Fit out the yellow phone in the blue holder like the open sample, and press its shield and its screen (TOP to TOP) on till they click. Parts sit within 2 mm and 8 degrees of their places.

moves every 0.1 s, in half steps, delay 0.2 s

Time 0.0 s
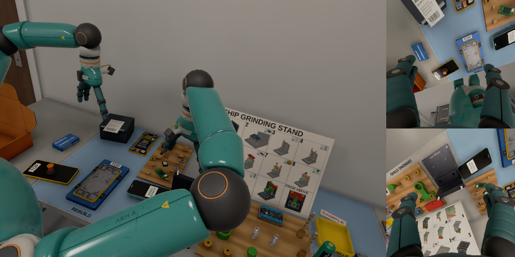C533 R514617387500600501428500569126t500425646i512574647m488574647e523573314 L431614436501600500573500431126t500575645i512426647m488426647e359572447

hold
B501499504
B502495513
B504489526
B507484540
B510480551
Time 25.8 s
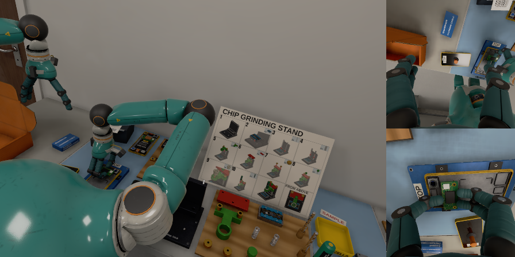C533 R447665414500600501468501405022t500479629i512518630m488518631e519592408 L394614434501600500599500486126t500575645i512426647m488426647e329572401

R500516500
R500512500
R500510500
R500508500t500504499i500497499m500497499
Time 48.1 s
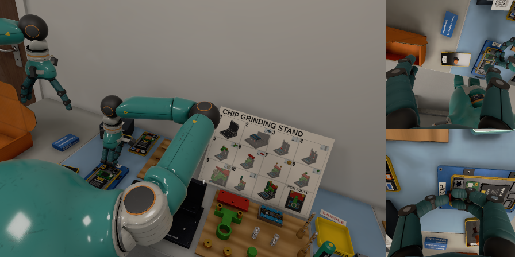C533 R451662424500600501476501403004t500488630i512510631m488509631e522592407 L394614434501600500599500486126t500575645i512426647m488426647e329573401

R500500500500500500500
hold
hold
R500506500
R500514500
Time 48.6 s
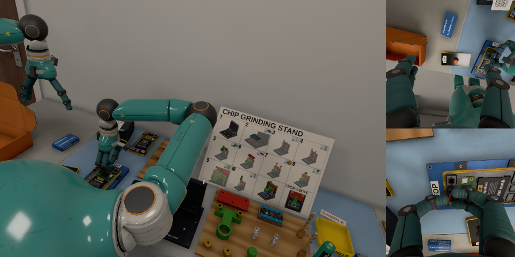C533 R449664423500600501468501405004t500488630i512510631m488509631e521593408 L394614434501600500599500486126t500575645i512426647m488426647e329573401

R500516500
R500514500
R500512500
R500510500t500505497m500495497
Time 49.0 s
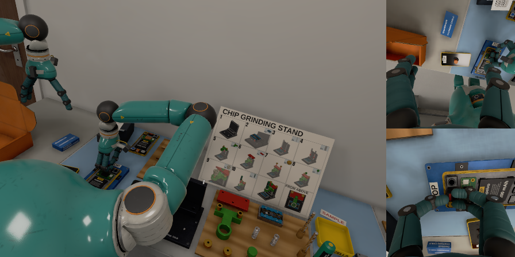C533 R449666423500600501468501405004t500488630i512510631m488509631e521594409 L394614434501600500599500486126t500575645i512426647m488426647e329573401

R500506500t500502499i500499500m500498499
Rt500499500i500501500m500501500
Rt500498500i500502500m500502500
Rt500497500i500503500m500503500
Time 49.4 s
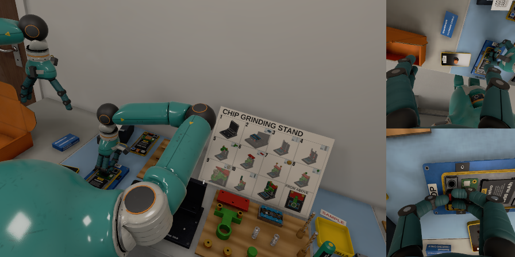C533 R449669423500600501469501405004t500488630i512510631m488509631e520595409 L394614434501600500599500486126t500575645i512426647m488426647e329573401

Rt500498500m500503500
hold
hold
R500492500
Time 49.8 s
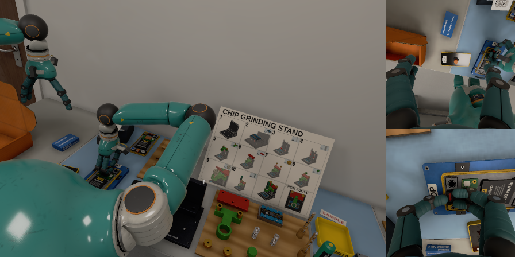C533 R449669423500600501469501405010t500486630i512512631m488512631e520595409 L394614434501600500599500486126t500575645i512426647m488426647e329573401

R500480500t500501500
R504468502500502500500
R510460506500506500500t500497500i500504500m500504500
R529460518500518500500t500495500i500505500
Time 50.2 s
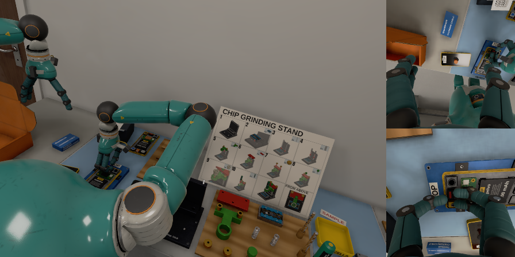C533 R449666423500600501468501405010t500486630i512512631m488513631e521594409 L394614434501600500599500486126t500575645i512426647m488426647e329573401

R550466531500532500500
R574476545500548500500
R592486556498562501500
R602496562498568501500e556498466
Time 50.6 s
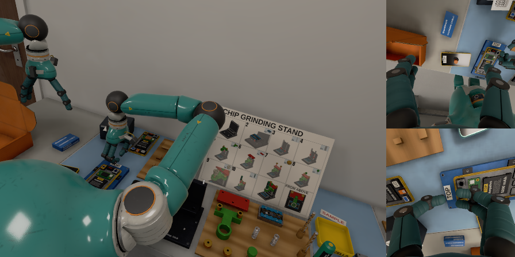C533 R457657428500600501451501413018t500482630i512517631m488516631e526590405 L394614434501600500599499486126t500575645i512426647m488426647e329573401

R606502564499568498500m500501499e548498468
R607506566502568499500
R606512564500570500500
R603516563500568500500
